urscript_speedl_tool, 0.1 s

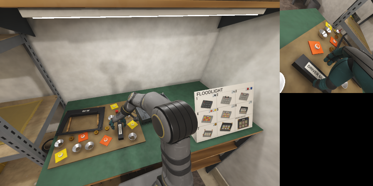R -125 560 385, 0 100 0, -98 0 -20, 51, tips 13 8 104, 18 71 105, 3 71 105. Base. Camera 619, 0 62 79, 100 0 0

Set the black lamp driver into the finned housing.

speedl(in_tool([0.008, 0.000, 0.066, 0.00, 0.00, 0.00]), a=5)
rq_move(128)
set_thumb([0.000, 0.000, 0.000])
set_index([0.000, 0.000, 0.000])
set_middle([0.000, 0.000, 0.000])
set_base([0.000, 0.000, 0.00])
